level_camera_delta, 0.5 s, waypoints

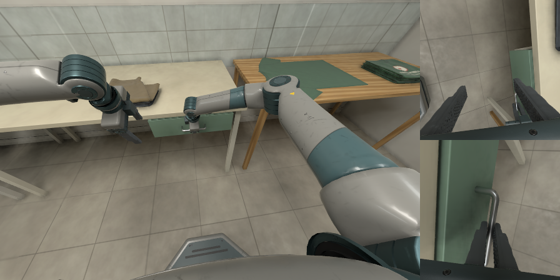R -93 592 609, -7 92 39, 14 40 -91, 12. L -278 375 392, -5 93 37, -13 -38 92, 90. Base. Head -8 48. Camera 1306, 0 75 67, 100 0 0

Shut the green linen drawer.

R503500512501502500488 L500500500 B500500500
